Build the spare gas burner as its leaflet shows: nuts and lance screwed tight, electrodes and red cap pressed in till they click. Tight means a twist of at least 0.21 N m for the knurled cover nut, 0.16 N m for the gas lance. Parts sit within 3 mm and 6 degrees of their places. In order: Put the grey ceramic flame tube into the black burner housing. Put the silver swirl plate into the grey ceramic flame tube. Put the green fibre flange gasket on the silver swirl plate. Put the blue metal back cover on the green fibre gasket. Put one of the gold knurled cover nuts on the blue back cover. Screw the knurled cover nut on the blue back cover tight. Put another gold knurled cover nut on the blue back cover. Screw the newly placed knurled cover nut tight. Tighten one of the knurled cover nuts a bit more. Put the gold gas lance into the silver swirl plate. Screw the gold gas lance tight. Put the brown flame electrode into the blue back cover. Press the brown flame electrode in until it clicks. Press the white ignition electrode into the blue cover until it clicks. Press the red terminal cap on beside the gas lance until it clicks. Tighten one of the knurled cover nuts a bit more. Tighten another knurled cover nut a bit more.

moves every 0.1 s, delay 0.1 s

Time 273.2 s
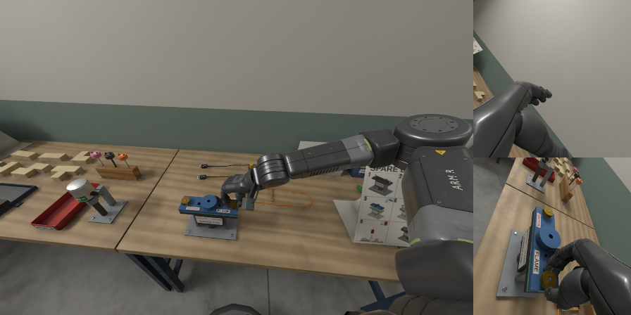C539 R497617330500600500412499547018t507530624i525562626m506563626r490540561l479539555e594545317 L433498296549508587584519450096t515512623i521394624m504394625r487393622l472396602e381516186 E485538

Rt508512498i498493498m500494498l500500498
R501500500499504500500t508511498r500501497l500501498
R500501500499509500500t507510498i498494498m500495498l500501498
R500501500500513500500t507509498
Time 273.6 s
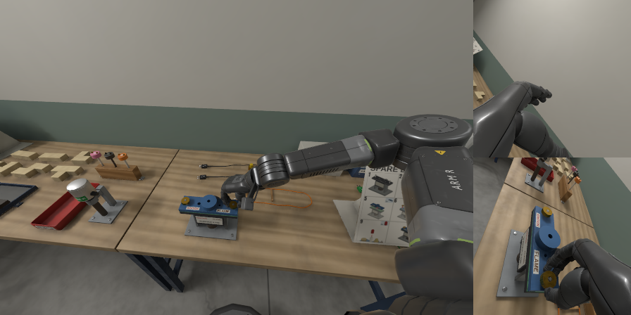C539 R497617330499600500415500552019t508529624i525563626m507563626r490541558l479540553e594546317 L433498296549508587584519450096t515512623i521394624m504394625r487393622l472396602e380516186 E485538

R501500500500515499500t507508498i498495498m499496498r499502499l500501499
R501500500500512500500t507509499m500495498r499501500l500501500
R500500500500506500500t507512498i498492498m500493497
Rt508517496i498490497m500491496
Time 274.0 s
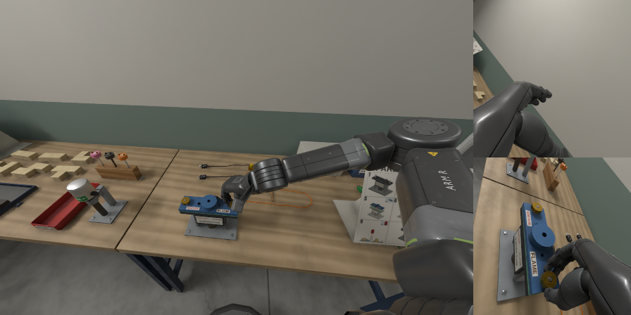C539 R497617330499600500423499564020t507529624i524563626m506564625r490542557l478541552e593547318 L433498296549508587584519450096t515512623i521394624m504394625r487393622l472396602e381516186 E485538

Rt508518495m499490496r500501499l500500499
R501500500t508517496i498491498m499491497
R501500500500504500500t508516496i498492498m499492497
R501500500500509500500t508515497l500501499
R500500500500513499500t508514497m500493497r500500499
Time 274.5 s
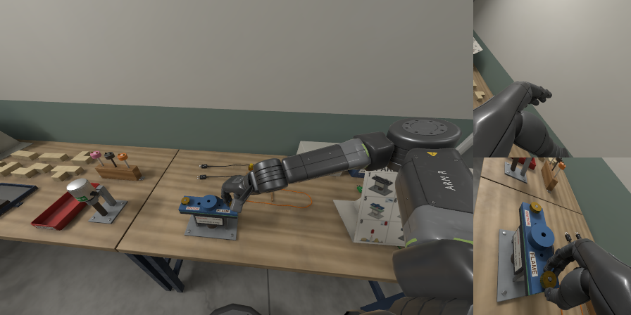C539 R497617330499600500424499566018t507530624i525563626m506563625r490543557l478541551e592547318 L433498296549508587584519450096t515512623i521394624m504394625r487393622l472396602e380516186 E485538

R500500500500515499500t508513498i498493498
R501500500500512500500t508512498m500494498e491500504
Rt508511498m500495498
Rt508509498i499494498
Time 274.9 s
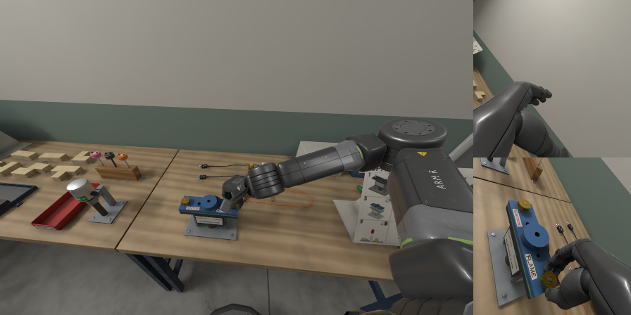C539 R497617330500600500438500578019t506530624i525562626m506563625r490543556l478542551e589548320 L433498296549508587584519450096t515512623i521394624m504394625r487393622l472396602e381516186 E485538

Rt508508499i499495499m500496499r500500501l501499501
Rr500500502l501499502
R500500500499504500500t508509499m500494498
R500501500499509500500i498494498
R500501500500513500500t508508499i498495498m500495498
